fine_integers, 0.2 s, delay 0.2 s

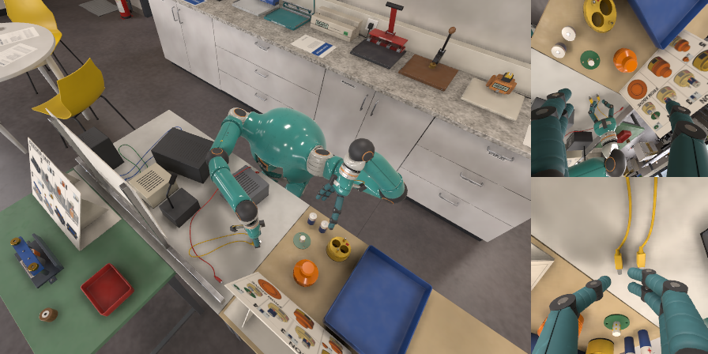R 505 180 921, -10 11 -99, -72 -69 0, 23, tips 0 -21 146, 12 19 147, -12 19 147. L 371 372 1157, 46 -5 -89, 76 55 36, 126, tips 0 75 145, 12 -74 147, -12 -74 147. Base. Camera 860 431 1931, -50 -32 -81, -57 82 3
50479,18009,92111,-28300,12026,2143,2261,0,-2055,14577,1152,1930,14655,-1151,1902,14652,37119,37159,115660,12923,23606,2538,12610,0,7515,14544,1152,-7404,14655,-1151,-7405,14655,0,0,0

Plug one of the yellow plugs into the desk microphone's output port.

51489,17118,88485,-28522,11435,2174,2290,0,-2048,14582,1151,1944,14692,-1151,1928,14661,37147,37155,115650,12924,23610,2538,12610,0,7515,14544,1151,-7406,14654,-1152,-7406,14654,-8,-7,1
